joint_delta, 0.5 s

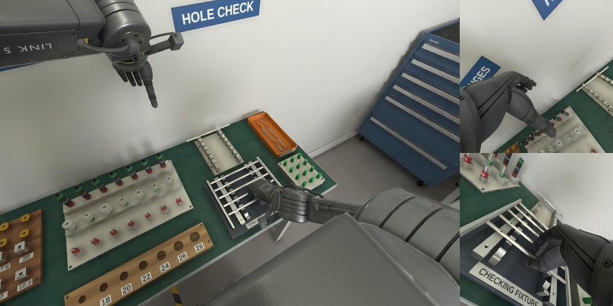R joints -29 54 -19 133 -4 -53 58, 336 -251 863, 11 1 -99, 99 2 11, 12, tips 13 27 104, 20 52 105, 5 52 105, -8 34 55, -18 34 49. L joints 120 5 -110 84 -95 69 -99, 562 -65 1198, 0 0 -100, -100 0 0, 81, tips 13 10 103, 18 -89 104, 3 -90 105, -11 -90 102, -24 -88 86. Torso joints 813. Base. Head -29 52. Camera 119 -38 1477, 54 -30 -79, -48 -88 0

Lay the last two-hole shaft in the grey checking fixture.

R681468461438595462425501t500500500i500500500m500499500r500499500l500500501 L500500500499500500499500 B500500500
